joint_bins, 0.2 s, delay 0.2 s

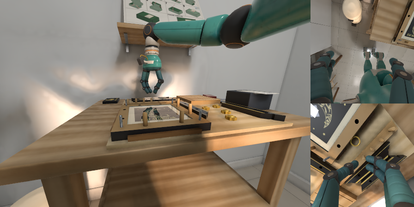R joints 110 54 -61 70 88 -101 5, 630 -198 879, -1 1 -100, 82 57 0, 16, tips 0 -17 145, 12 16 147, -12 16 147. L joints 149 83 -76 120 -50 104 -15, 359 192 1070, 0 0 -100, 0 -100 0, 126, tips 0 75 145, 12 -74 147, -12 -74 147. Torso joints 353. Base. Camera 178 -34 926, 91 -36 -22, -37 -93 0

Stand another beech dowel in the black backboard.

125 128 128 128 127 131 127 32 128 128 128 128 128 128 128 128 128 128 128 128 128 128 128 128 255 128 128 128 128 128 128 128 128 128 128 128 128 128
